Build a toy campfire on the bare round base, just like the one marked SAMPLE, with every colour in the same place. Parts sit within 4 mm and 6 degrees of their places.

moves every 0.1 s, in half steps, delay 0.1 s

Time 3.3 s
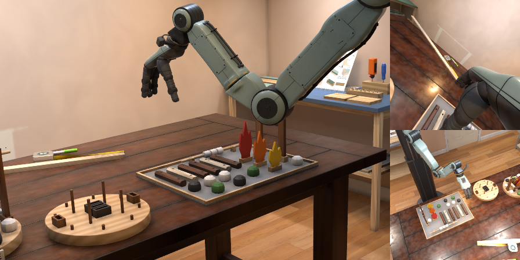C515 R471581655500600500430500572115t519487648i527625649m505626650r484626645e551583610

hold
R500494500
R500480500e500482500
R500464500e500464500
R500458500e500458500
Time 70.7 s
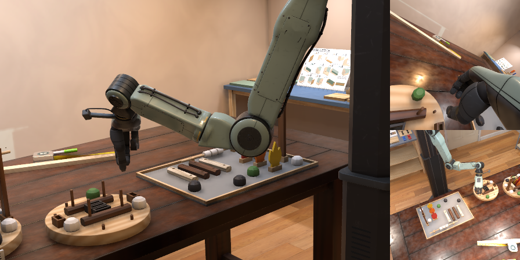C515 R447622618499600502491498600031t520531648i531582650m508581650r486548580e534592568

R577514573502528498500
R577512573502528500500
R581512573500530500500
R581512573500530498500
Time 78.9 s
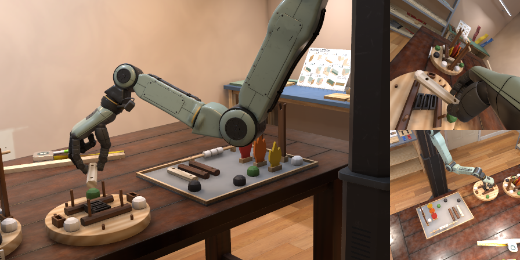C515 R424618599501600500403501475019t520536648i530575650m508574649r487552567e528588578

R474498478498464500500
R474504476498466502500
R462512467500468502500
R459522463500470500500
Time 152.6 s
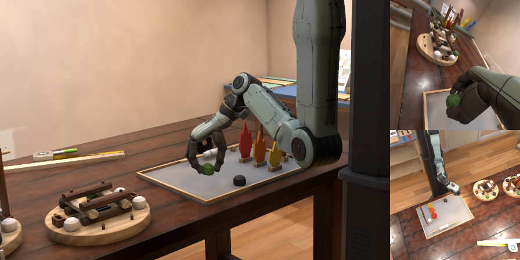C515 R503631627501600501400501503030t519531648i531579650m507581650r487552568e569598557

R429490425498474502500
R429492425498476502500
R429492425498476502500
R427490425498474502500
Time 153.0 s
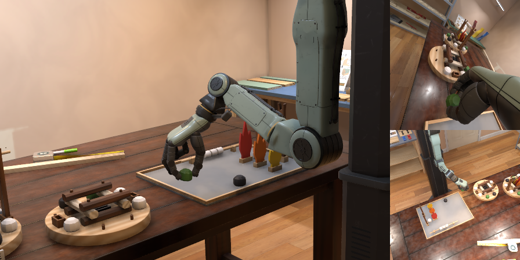C515 R487629611501600501401501484030t519531648i531579650m507581650r487552568e570598558

R427490425498474502500
R429492425498476502500
R429490427496476502500
R429490427496474502500
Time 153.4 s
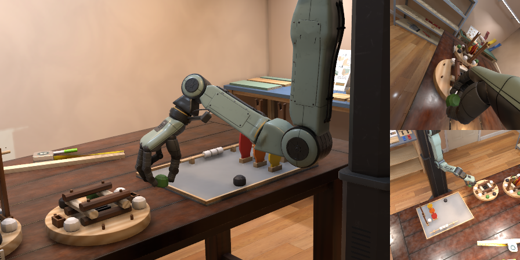C515 R471627594501600501406501465030t519531648i531579650m507581650r487552568e565598562

R429490425498474502500
R427492425498474502500
R429494427498472502500
R435498432498468502500
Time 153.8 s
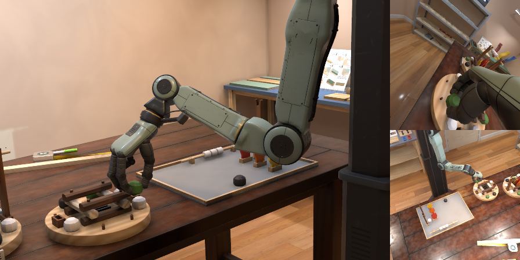C515 R455626578500600501415501447030t519531648i531579650m507581650r487552568e554597566

R442504440498466500500
R444520442498472500500
R446536444498480502500
R461544459498484502500
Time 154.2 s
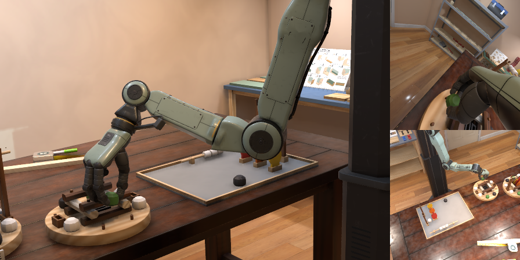C515 R442629564501600501429501429030t519531648i531579650m507581650r487552568e540594568

R481544479498488502500
R494528494498494502500
hold
R500500502500500502500
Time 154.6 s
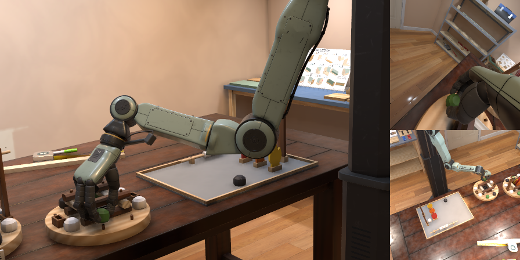C515 R438636560500600500435500424030t519531648i531579650m507581650r487552568e536593567

hold
hold
hold
R500500500
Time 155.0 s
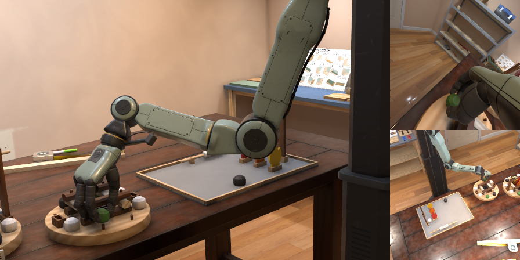C515 R438636560500600500435500424030t519531648i531579650m507581650r487552568e536593567

hold
hold
R500500498504494496500
R500502498508490493500
R498502498509488491500
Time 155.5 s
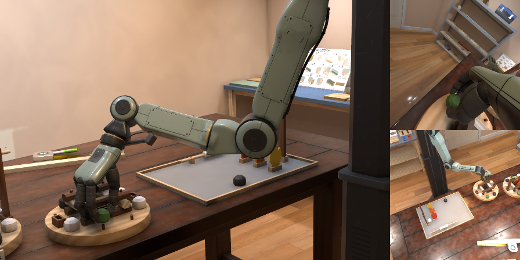C515 R438636560501600501436502423030t519531648i531579650m507581650r487552568e535592567

R500506496509486491500
R500508498506490494500
R502514498
R500514500
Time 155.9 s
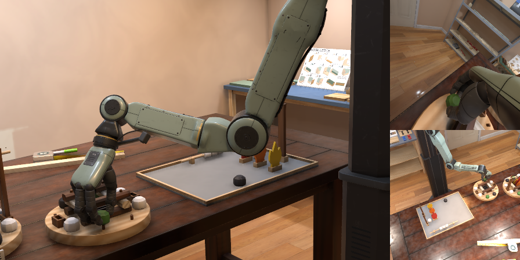C515 R438637560507599508444510418030t519531648i531579650m507581650r487552568e530591567

R502514500
R502514500
hold
hold
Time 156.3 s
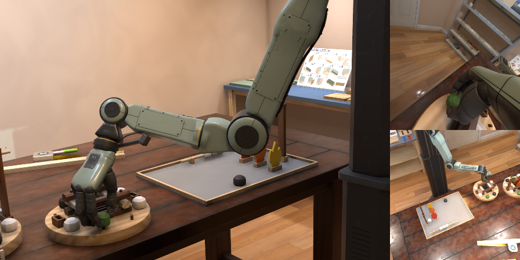C515 R438639560506600508444510418030t519531648i531579650m507580649r487552568e530590567

Rt500517495m501493498
R500502500
R500484500
R500472500
